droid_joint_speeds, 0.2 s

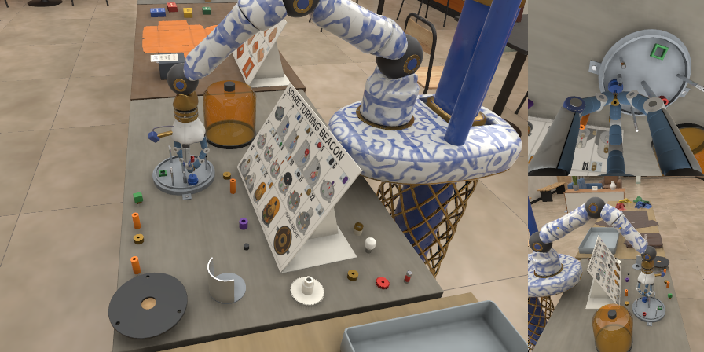R joints -8 55 -17 82 19 46 89, 603 -25 73, -1 0 -100, -24 -97 0, 8, tips 0 -13 146, 9 5 146, -11 5 146. Torso joints 582. Base. Camera 635 894 722, -20 -77 -60, -97 23 4

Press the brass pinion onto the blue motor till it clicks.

[0.01, 0.03, 0.01, 0.02, 0.01, -0.05, -0.01, 1.00, 0.000, 0.000, 0.000, 0.000, 0.000, 0.000, 0.000, 0.000, 0.000, 0.000, 0.000, 0.000, 0.00]
